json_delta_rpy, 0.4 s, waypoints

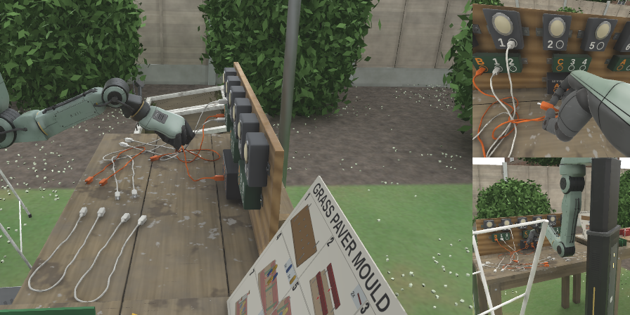R 591 -242 114, 45 26 -85, 55 -83 4, 3, tips 23 40 129, 24 69 131, 8 54 75, -14 52 67. Base. Camera -85 -1376 613, 58 72 -38, 79 -62 3

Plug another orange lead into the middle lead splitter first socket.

{"arm": {"position": {"x": 7.6, "y": -22.2, "z": 3.9}, "rotation": {"roll": 1.1, "pitch": -2.0, "yaw": -17.5}, "grip": 0.00, "thumb": {"thumb_x": 3.3, "thumb_y": 23.5, "thumb_z": -13.5}, "index": {"index_x": 5.0, "index_y": -22.5, "index_z": -15.5}, "middle": {"middle_x": 0.0, "middle_y": 0.0, "middle_z": 1.0}, "ring": {"ring_x": 0.0, "ring_y": 0.0, "ring_z": -0.1}}}
